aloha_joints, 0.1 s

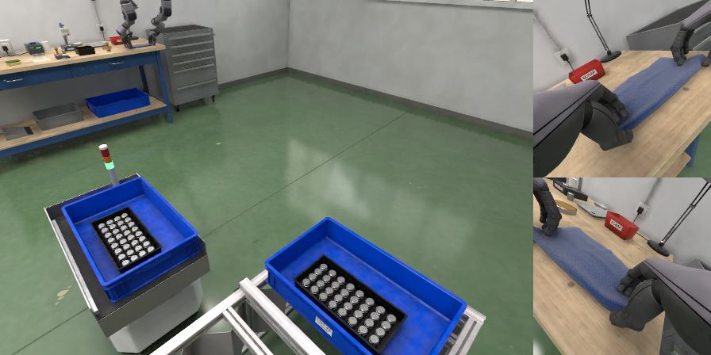R joints 4 -8 67 26 -37 -37, 471 -113 415, 3 20 -98, 92 37 11, 37, tips 15 22 124, 23 73 125, 5 74 125, -13 73 122, -34 73 109. L joints -3 -8 75 27 -33 -29, 439 120 417, 8 -27 -96, -97 21 -13, 23, tips 15 -28 124, 22 -66 125, 5 -66 125, -12 -66 122, -32 -66 110. Torso joints 767. Base. Camera -3012 1079 1046, 65 -51 -56, -62 -78 0
[-0.056, -0.145, 1.307, 0.464, -0.579, -0.506, 0.23, 0.015, -0.028, 0.124, 0.022, -0.066, 0.125, 0.005, -0.066, 0.125, -0.012, -0.066, 0.122, -0.032, -0.066, 0.110, 0.078, -0.147, 1.175, 0.446, -0.649, -0.639, 0.38, 0.015, 0.022, 0.124, 0.023, 0.073, 0.125, 0.005, 0.074, 0.125, -0.013, 0.073, 0.122, -0.034, 0.073, 0.109, 0.767, 0.000, 0.000, 0.000]

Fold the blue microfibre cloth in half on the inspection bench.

[-0.058, -0.143, 1.301, 0.468, -0.578, -0.506, 0.16, 0.015, -0.032, 0.124, 0.022, -0.062, 0.125, 0.005, -0.062, 0.125, -0.012, -0.061, 0.122, -0.031, -0.061, 0.110, 0.079, -0.146, 1.166, 0.448, -0.646, -0.640, 0.30, 0.015, 0.026, 0.124, 0.023, 0.068, 0.125, 0.005, 0.069, 0.125, -0.013, 0.068, 0.122, -0.033, 0.068, 0.109, 0.767, 0.000, 0.000, 0.000]
